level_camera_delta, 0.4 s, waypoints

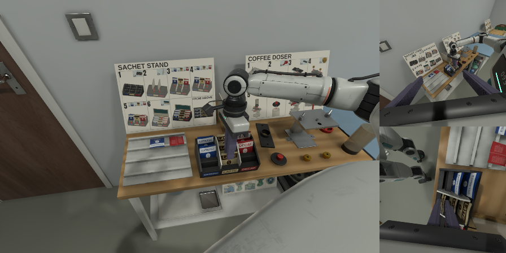R 139 489 366, 5 98 -17, -15 18 97, 13. L -211 107 94, 47 53 70, 85 -7 -52, 128. Base. Camera 570, 0 70 72, 100 0 0

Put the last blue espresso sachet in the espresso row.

R480451510507477504509 L500500500 B500500500
